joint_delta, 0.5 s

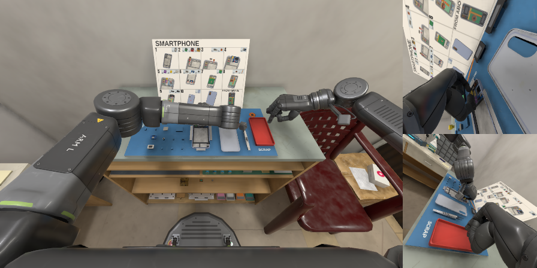R joints 59 68 -56 92 128 -63 -66, 465 -274 90, 9 33 -94, 25 91 34, 0, tips 21 45 80, 17 48 124, 6 44 75, -10 40 66, -23 39 60. L joints 85 0 -102 82 36 -104 73, 526 9 21, 10 57 -81, -99 1 -12, 0, tips 17 -35 106, 18 -56 108, 6 -44 67, -10 -42 60, -22 -40 55. Torso joints 293. Base. Head 0 50. Camera 89 -3 496, 61 0 -79, 0 -100 0

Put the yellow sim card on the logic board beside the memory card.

Rt500500500i500501501m500499500r500500500l500500500 L495498499496498499503499t500498499i500503499m500500499r500500499l501500499 B500500500 E499499
